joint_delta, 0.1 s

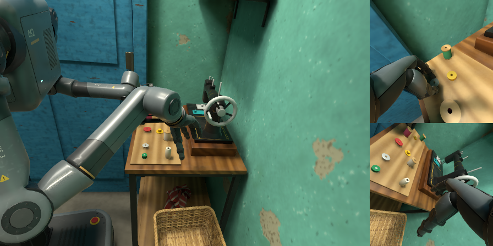R joints 8 29 -25 126 28 -75 -25, 519 -125 135, 30 -16 -94, 49 87 1, 96, tips 17 -13 122, 29 106 123, 6 107 125, -18 107 121. L joints -15 26 -16 117 -16 -84 100, 446 353 24, 23 -10 -97, -28 -96 4, 9, tips 17 -29 124, 25 -64 125, 6 -44 69, -13 -40 61. Torso joints 658. Base. Camera 332 -662 548, 26 82 -50, 96 -25 10

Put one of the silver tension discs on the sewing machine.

Rt500500500i500500500m500500500r500500500 L501500502506502494497491t501495499i500505499m500500498r500499499 B500500500
